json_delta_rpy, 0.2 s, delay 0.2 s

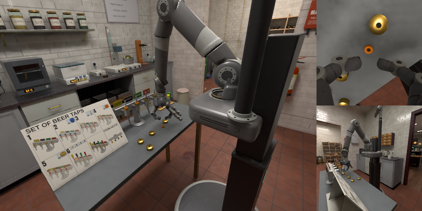R 461 19 865, 0 0 -100, -71 -70 1, 26, tips 0 -26 158, 30 124 157, 0 24 160, -30 122 160. Base. Camera -190 668 1392, 66 -62 -42, -70 -71 -6

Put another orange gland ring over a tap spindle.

{"arm": {"position": {"x": -0.1, "y": 0.4, "z": -0.5}, "grip": 0.18}}
